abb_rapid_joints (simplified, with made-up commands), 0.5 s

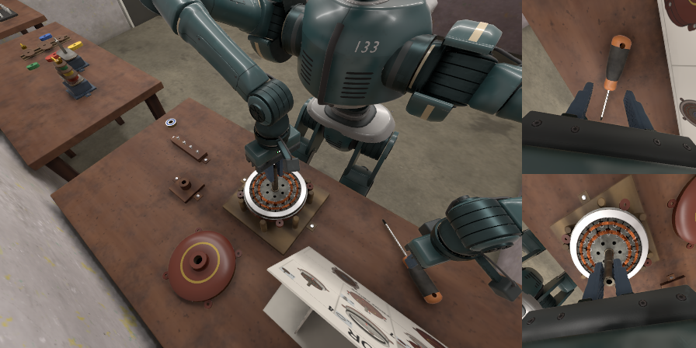R joints 123 11 -114 110 -64 65 11, 355 5 148, 1 1 -100, 97 -26 1, 16. L joints 120 86 -127 129 -92 89 97, 301 363 76, -11 5 -99, 81 -58 -12, 50. Torso joints 379. Base. Camera 604 220 623, -39 -41 -82, -64 77 -8
T_ROB_R: MoveAbsJ [122.5,11.1,-114.4,109.7,-63.7,65.0,10.7], v10, fine, tool0;
T_ROB_R: g_MoveTo 16.3;
T_ROB_L: MoveAbsJ [119.6,85.9,-127.3,128.8,-91.6,89.3,96.8], v10, fine, tool0;
T_ROB_L: g_MoveTo 50.2;
Set_torso [379.2];
Set_base [0.0,0.0,0.0];

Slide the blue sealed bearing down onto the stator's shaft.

T_ROB_R: MoveAbsJ [122.3,11.3,-114.2,109.4,-63.3,65.4,10.2], v10, fine, tool0;
T_ROB_R: g_MoveTo 60.3;
T_ROB_L: MoveAbsJ [119.5,85.9,-127.4,128.8,-91.7,89.2,96.8], v10, fine, tool0;
Set_base [-0.1,0.0,0.0];
